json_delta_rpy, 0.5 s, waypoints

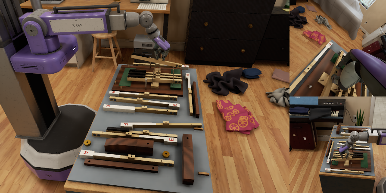R 659 80 115, -15 3 -99, 99 0 -15, 2, tips 15 32 121, 15 65 123, 7 33 70, -8 29 64, -17 31 56. Base. Camera 697 -987 663, -9 79 -61, 99 12 0

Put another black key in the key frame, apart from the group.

{"arm": {"position": {"x": -3.3, "y": -0.5, "z": -12.8}, "rotation": {"roll": 0.2, "pitch": -4.9, "yaw": 0.0}, "grip": 0.00, "thumb": {"thumb_x": 2.1, "thumb_y": 18.4, "thumb_z": -7.4}, "index": {"index_x": 3.1, "index_y": -20.1, "index_z": -5.4}, "middle": {"middle_x": 0.0, "middle_y": 0.0, "middle_z": -0.1}, "ring": {"ring_x": -0.2, "ring_y": -0.3, "ring_z": -0.3}, "little": {"little_x": 0.4, "little_y": 0.0, "little_z": 0.6}}, "base": {"forward": 0.0, "left": 0.1, "turn_left": 0.0}}
